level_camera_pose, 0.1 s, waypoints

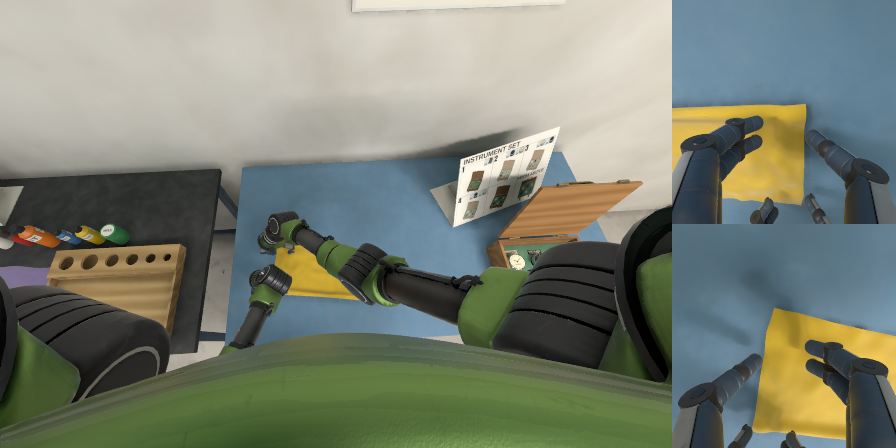R -210 962 316, 7 100 1, 97 -7 21, 46, tips 0 -32 145, 12 31 146, -12 31 146. L -217 962 185, 10 99 7, -97 8 21, 46, tips 0 32 146, 12 -31 147, -12 -31 146. Base. Head -4 66. Camera 998, 0 91 41, 100 0 0
R448741329507600501597493521046t500500500i500500500m500500500 L446741296510599507403508521046t500500500i500500500m500500500 B500500500 E500500

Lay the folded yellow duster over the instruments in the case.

R448745329507600501597493522046 L446745296508599508402507521046t500499500 E499500
